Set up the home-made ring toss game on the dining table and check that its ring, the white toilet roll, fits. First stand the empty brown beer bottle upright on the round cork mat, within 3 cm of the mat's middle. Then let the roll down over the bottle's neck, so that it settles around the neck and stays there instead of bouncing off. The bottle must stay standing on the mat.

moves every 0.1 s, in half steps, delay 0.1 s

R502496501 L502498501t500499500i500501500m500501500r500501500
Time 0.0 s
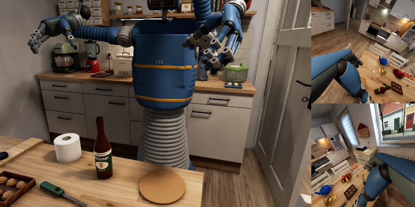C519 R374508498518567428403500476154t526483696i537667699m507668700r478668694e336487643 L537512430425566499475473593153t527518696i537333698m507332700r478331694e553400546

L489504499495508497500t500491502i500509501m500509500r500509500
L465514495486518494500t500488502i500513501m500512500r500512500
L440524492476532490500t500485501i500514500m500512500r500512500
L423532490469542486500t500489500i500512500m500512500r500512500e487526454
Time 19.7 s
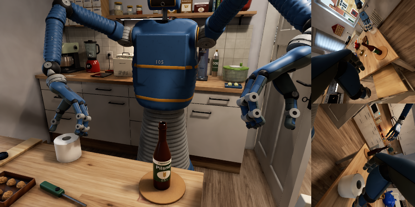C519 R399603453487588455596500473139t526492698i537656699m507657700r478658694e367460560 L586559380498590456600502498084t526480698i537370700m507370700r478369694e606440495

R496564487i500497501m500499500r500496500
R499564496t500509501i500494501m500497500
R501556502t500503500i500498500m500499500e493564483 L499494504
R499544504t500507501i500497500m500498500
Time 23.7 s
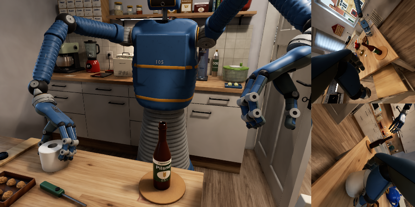C519 R390621434487588455596500473116t526503698i537645700m507644700r478645694e376481543 L586559380497590456600502498084t526480698i537370700m507370700r478369694e606440495

Rt500503500i500496500m500495500r500495500
Rt500503500i500496500m500495500r500495500
Rt500503500i500496500m499495500r500495500
Rt500503500i500496500m499495500r500495500
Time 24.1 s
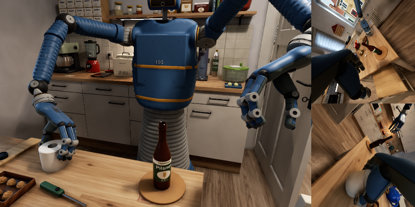C519 R390621434487588455596500473106t527506698i537640700m508638700r478638694e376481543 L586559380497590456600502498084t526480698i537370700m507370700r478369694e606440495

Rt500498500i500495500m500495500r500495500
Ri500495500m500499500r500495500
Rt500499500i500501500
Rt500506500i500501500m500499500
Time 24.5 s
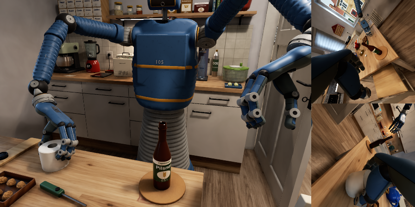C519 R391621434487588455596500473103t526505698i537635700m507634700r478632694e376481543 L586559380497590456600502498084t526480698i537370700m507370700r478369694e606440495

Rt500510500i500497500m500498499
Rt500511500i500495500m500497499
Ri500494500
Rt500510500i500493500m500494500r500497500
R499494504i500493500
R499484504t500510500i500493500m500494500r500497500
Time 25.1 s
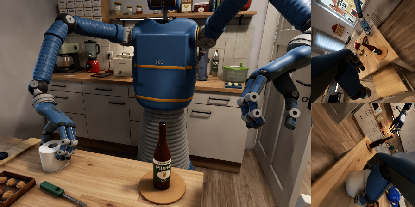C519 R391621434487589455596500473097t527510698i537634700m507632700r478629694e376481543 L586559380497590456600502498084t526480698i537370700m507370700r478369694e606440495

R499470504
R499452502e508484498
R499438502
R497430503t500511500i500493500m500495499r500498500
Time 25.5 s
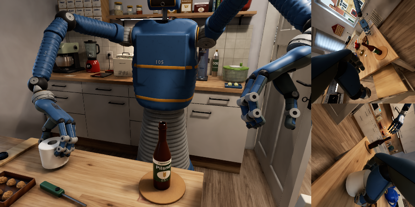C519 R391616434487588455596500473095t527511698i537633700m507631700r478628694e376478544 L586559380497590456600502498084t526480698i537370700m507370700r478369694e606440495

R499432504
R499452502
hold
R499494502
